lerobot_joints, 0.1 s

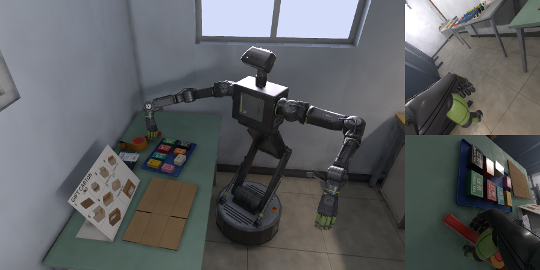R joints 21 66 -12 47 89 -80 -120, 376 -649 40, 15 -33 -93, 22 93 -30, 44, tips 15 17 124, 21 77 125, 4 76 125, -12 77 122, -27 79 109. L joints 57 97 -74 93 83 -36 16, 408 592 158, 1 1 -100, -97 -25 -1, 46, tips 15 -16 124, 21 -78 125, 4 -77 125, -13 -77 121, -27 -79 109. Torso joints 424. Base. Camera 1341 755 1177, -60 -56 -57, -67 74 -1
{"right_j1.pos": 21.5, "right_j2.pos": 65.5, "right_j3.pos": -12.5, "right_j4.pos": 47.1, "right_j5.pos": 89.2, "right_j6.pos": -80.2, "right_j7.pos": -120.4, "right_grip.pos": 46, "right_thumb_x.pos": 14.9, "right_thumb_y.pos": 17.2, "right_thumb_z.pos": 124.0, "right_index_x.pos": 21.0, "right_index_y.pos": 76.7, "right_index_z.pos": 125.2, "right_middle_x.pos": 4.1, "right_middle_y.pos": 76.3, "right_middle_z.pos": 125.2, "right_ring_x.pos": -12.4, "right_ring_y.pos": 77.0, "right_ring_z.pos": 121.8, "right_little_x.pos": -27.2, "right_little_y.pos": 78.9, "right_little_z.pos": 108.7, "left_j1.pos": 56.6, "left_j2.pos": 97.5, "left_j3.pos": -74.1, "left_j4.pos": 92.7, "left_j5.pos": 82.7, "left_j6.pos": -36.0, "left_j7.pos": 16.2, "left_grip.pos": 48, "left_thumb_x.pos": 15.5, "left_thumb_y.pos": -16.4, "left_thumb_z.pos": 123.8, "left_index_x.pos": 20.8, "left_index_y.pos": -77.6, "left_index_z.pos": 125.4, "left_middle_x.pos": 4.1, "left_middle_y.pos": -77.5, "left_middle_z.pos": 125.1, "left_ring_x.pos": -12.8, "left_ring_y.pos": -77.2, "left_ring_z.pos": 121.1, "left_little_x.pos": -27.3, "left_little_y.pos": -79.4, "left_little_z.pos": 109.4, "t1.pos": 424.1, "forward.pos": 0.0, "left.pos": 0.0, "turn_left.pos": 0.0}

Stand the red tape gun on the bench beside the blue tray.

{"right_j1.pos": 21.4, "right_j2.pos": 65.6, "right_j3.pos": -12.5, "right_j4.pos": 47.2, "right_j5.pos": 89.2, "right_j6.pos": -80.2, "right_j7.pos": -120.3, "right_grip.pos": 45, "right_thumb_x.pos": 15.0, "right_thumb_y.pos": 19.6, "right_thumb_z.pos": 124.0, "right_index_x.pos": 21.0, "right_index_y.pos": 74.2, "right_index_z.pos": 125.2, "right_middle_x.pos": 4.1, "right_middle_y.pos": 73.7, "right_middle_z.pos": 125.2, "right_ring_x.pos": -12.4, "right_ring_y.pos": 74.4, "right_ring_z.pos": 121.7, "right_little_x.pos": -27.2, "right_little_y.pos": 75.9, "right_little_z.pos": 108.7, "left_j1.pos": 56.6, "left_j2.pos": 97.5, "left_j3.pos": -74.1, "left_j4.pos": 92.7, "left_j5.pos": 82.6, "left_j6.pos": -36.0, "left_j7.pos": 16.2, "left_grip.pos": 48, "left_thumb_x.pos": 15.4, "left_thumb_y.pos": -16.5, "left_thumb_z.pos": 123.8, "left_index_x.pos": 21.0, "left_index_y.pos": -77.8, "left_index_z.pos": 124.9, "left_middle_x.pos": 4.2, "left_middle_y.pos": -77.6, "left_middle_z.pos": 125.1, "left_ring_x.pos": -12.8, "left_ring_y.pos": -77.4, "left_ring_z.pos": 121.1, "left_little_x.pos": -27.1, "left_little_y.pos": -78.8, "left_little_z.pos": 108.8, "t1.pos": 424.1, "forward.pos": 0.0, "left.pos": 0.0, "turn_left.pos": 0.0}
